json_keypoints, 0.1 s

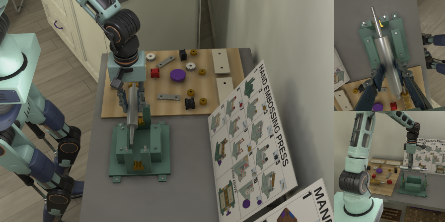R 459 -199 191, -1 0 -100, -100 0 1, 31. Base. Camera 575 -966 1046, -1 65 -76, 100 -2 -3
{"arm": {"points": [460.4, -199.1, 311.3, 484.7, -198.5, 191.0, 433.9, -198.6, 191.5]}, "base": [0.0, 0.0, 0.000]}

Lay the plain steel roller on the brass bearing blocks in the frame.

{"arm": {"points": [467.6, -224.6, 281.1, 487.0, -224.9, 161.0, 447.4, -225.1, 161.1]}, "base": [0.0, 0.2, 0.000]}
